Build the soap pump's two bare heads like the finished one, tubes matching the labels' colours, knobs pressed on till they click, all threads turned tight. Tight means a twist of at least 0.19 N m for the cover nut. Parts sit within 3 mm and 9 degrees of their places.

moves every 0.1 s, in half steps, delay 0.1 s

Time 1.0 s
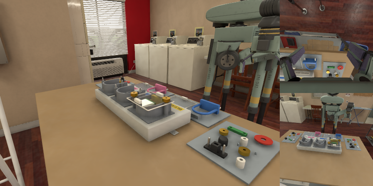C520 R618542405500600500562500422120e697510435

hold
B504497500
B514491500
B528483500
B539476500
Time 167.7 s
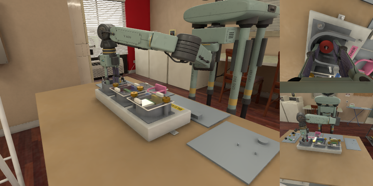C520 R463557443500600500565500576044e543514406

hold
hold
hold
hold
R500478500
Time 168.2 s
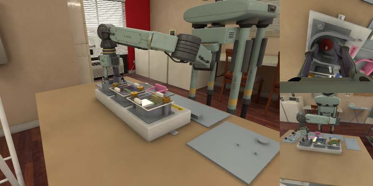C520 R463557443500600500565500576047e543514406

R500454500
R500434508500502500500
R501434523500504500500
R502452558500506498500
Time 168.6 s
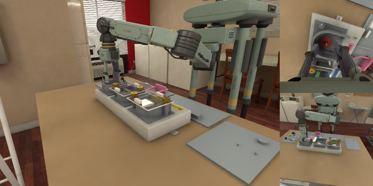C520 R463545446500600501566500575047e542508409

R503476589500508500483
R503494606498508500500
R503502606500508500500
R504510608500508500500
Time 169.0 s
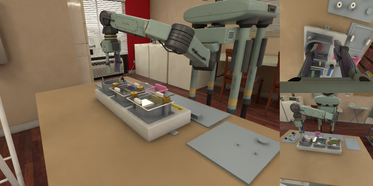C520 R463542464500600500570500572040e535504417

R504516610500508500500
R503524604500508500500
R501530603502508500500
R501534603502508500500
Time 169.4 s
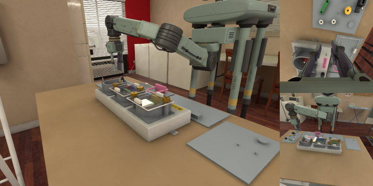C520 R464546487500600499574500567030e526504426

R504536602502508500500
R502536599502508500500
R502536599500508500500
R504534602500508500500
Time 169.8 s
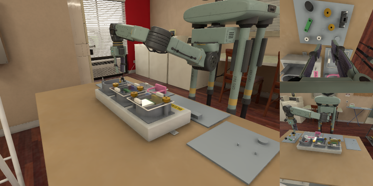C520 R465555512500600500578500562030e516507439

R504532594502506500500
R502526575502506500500
R502518552
R500508525
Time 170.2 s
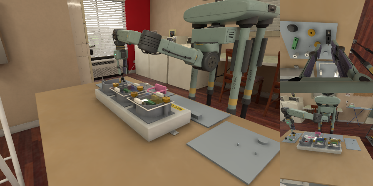C520 R466560528501600500581500559030e510509451

hold
R500500500
hold
R500504500
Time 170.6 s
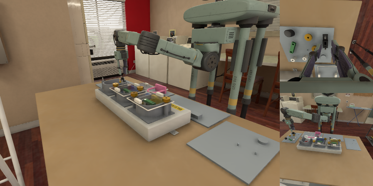C520 R466561530500600500581500559030e510509452

R497522497
R493542494
R495544495
R499534498
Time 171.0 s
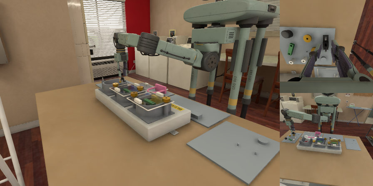C520 R465567529500600500581500559030e509512451

R500518500
R500506500
hold
R500500500500500500481
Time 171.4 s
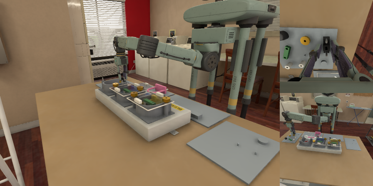C520 R465570529500600500581500559030e509513450

hold
hold
hold
hold
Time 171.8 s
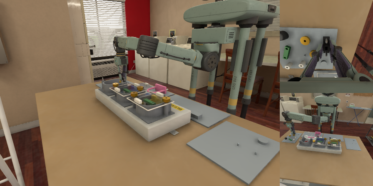C520 R465570529500600500581500559020e509513450

hold
hold
hold
hold
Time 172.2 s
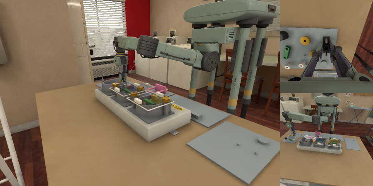C520 R465570529500600500581500559020e509513450

hold
R501474496
R501450488
R500440459501500502500
R499442428
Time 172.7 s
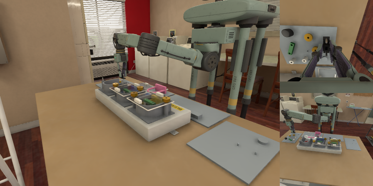C520 R465560523499600501581500559019e511509447

R498448409
R498452401499502498500
R498456401e537492443
R498456399
